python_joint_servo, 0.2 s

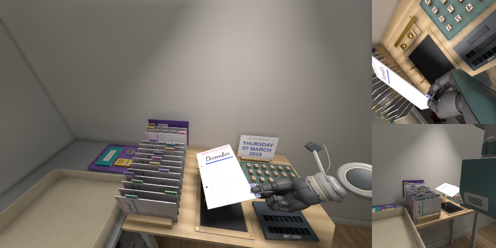R joints 66 104 -72 128 131 -56 93, 350 -216 198, 5 98 -17, 26 -18 -95, 0, tips 15 40 124, 24 53 125, 6 52 124, -10 43 56, -22 42 50. Torso joints 620. Base. Camera 140 -5 582, 84 0 -55, 0 -100 0
arm.servo_j([1.152, 1.821, -1.262, 2.238, 2.283, -0.984, 1.631])
arm.gripper.move(0.000)
arm.move_thumb(0.015, 0.040, 0.124)
arm.move_index(0.024, 0.053, 0.125)
arm.move_middle(0.006, 0.052, 0.124)
arm.move_ring(-0.010, 0.043, 0.056)
arm.move_little(-0.022, 0.042, 0.050)
torso.move(0.620)
base.move(0.000, 0.000, 0.000)

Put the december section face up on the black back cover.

arm.servo_j([1.080, 1.879, -1.394, 2.291, 2.314, -0.821, 1.627])
arm.move_thumb(0.017, 0.060, 0.115)
arm.move_index(0.022, 0.044, 0.121)
arm.move_middle(0.005, 0.046, 0.121)
arm.move_ring(-0.010, 0.042, 0.056)
arm.move_little(-0.021, 0.041, 0.051)
